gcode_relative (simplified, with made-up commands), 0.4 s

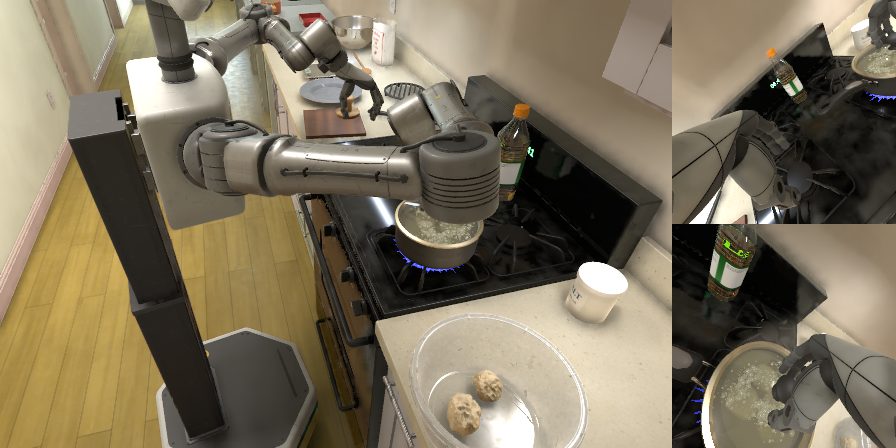R 536 -263 1099, -12 -5 -99, 89 -45 -8, 56, tips 13 15 134, 25 87 135, 7 86 135, -11 87 131. L 522 129 1157, 0 0 -100, -94 35 0, 59, tips 12 -13 134, 25 -88 136, 6 -89 135, -11 -90 131. Base. Camera -5 -901 1701, 31 71 -63, 91 -40 0

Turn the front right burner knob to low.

T1 G91 G1 X-0.5 Y0.4 Z24.8 A1.6 B-3.1 C0.0 S55.4
T2 G91 G1 X0.0 Y0.0 Z0.0 A0.0 B0.0 C0.0 S59.3
